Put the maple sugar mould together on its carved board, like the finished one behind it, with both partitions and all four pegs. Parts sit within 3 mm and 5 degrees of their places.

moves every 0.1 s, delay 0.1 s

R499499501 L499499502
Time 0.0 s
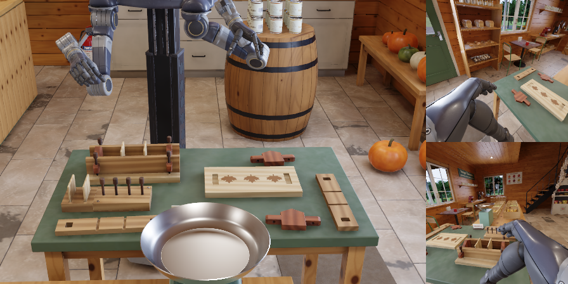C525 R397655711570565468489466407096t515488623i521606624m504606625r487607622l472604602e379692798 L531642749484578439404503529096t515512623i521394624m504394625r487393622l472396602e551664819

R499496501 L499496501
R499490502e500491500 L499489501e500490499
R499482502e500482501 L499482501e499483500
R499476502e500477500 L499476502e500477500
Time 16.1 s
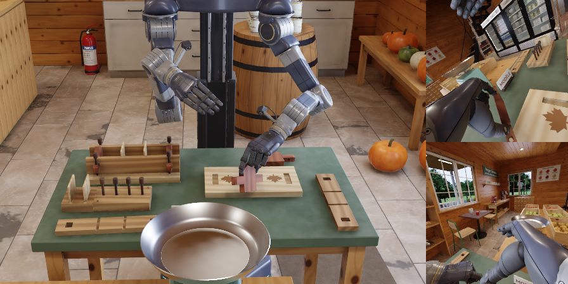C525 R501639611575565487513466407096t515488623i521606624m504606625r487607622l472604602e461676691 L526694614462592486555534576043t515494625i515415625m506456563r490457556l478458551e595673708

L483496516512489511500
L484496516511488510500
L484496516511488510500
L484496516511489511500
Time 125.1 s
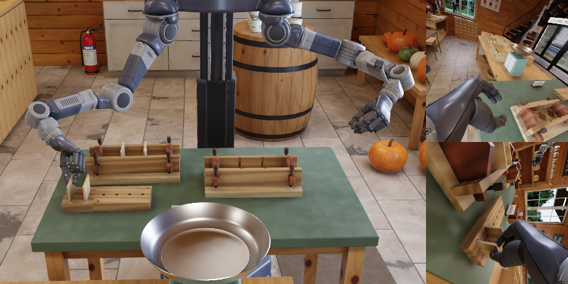C525 R392701609502576436600500503000t515537625i516554626m507544574r490540566l478540559e415665692 L613667637422562499498499600031t515476625i524431625m506430625r490460566l479460559e629638737

R500494501t501507498i501493498m500500497r500500497l501500497
R500484501t501506498m500500497r500500497
R501474501m500500497l500500498
R502466502501500500500
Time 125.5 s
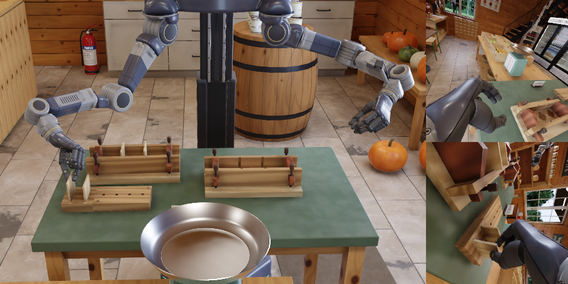C525 R392695609502576436600500503000t515537624i516554626m507544569r490540562l479540555e415664692 L613667637422562499498499600031t515476625i524431625m506430625r490460566l479460559e629638737

R510462503m500500497r500501498l500501498
R522460505
R533463508
R541468511
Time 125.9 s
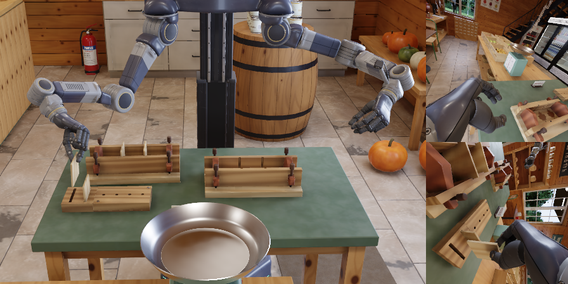C525 R398681610502577436600500503000t515537624i516554626m507544566r490541560l479541554e417665691 L613667637422562499498499600031t515476625i524431625m506430625r490460566l479460559e629638737

R547475512r500501499
R549480512
R550484512
R551488513
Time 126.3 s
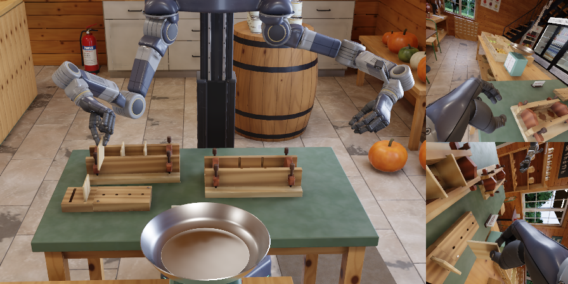C525 R422669616502577436600500503000t515537624i516554626m507544566r490541559l479541553e429673693 L613667637422562499498499600031t515476625i524431625m506430625r490460566l479460559e629638737

R552491513
R552492513
R552493513
R552495513
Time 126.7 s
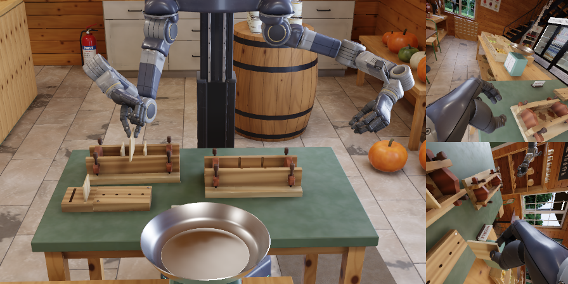C525 R445666621502577436600500503000t515537624i516554626m507544566r490542559l479541553e438679697 L613667637422562499498499600031t515476625i524431625m506430625r490460566l479460559e629638737

R552497513
R551499513
R552500513
R552500513
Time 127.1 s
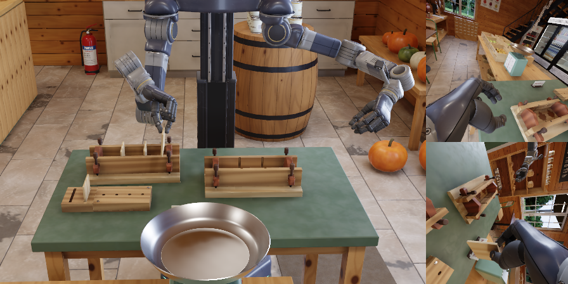C525 R469665627502577436600500503000t515537624i516554626m507544566r490542559l479541553e445682702 L613667637422562499498499600031t515476625i524431625m506430625r490460566l479460559e629638737

R551501513
R551503513499501499500
R551505513
R552506513500500500500
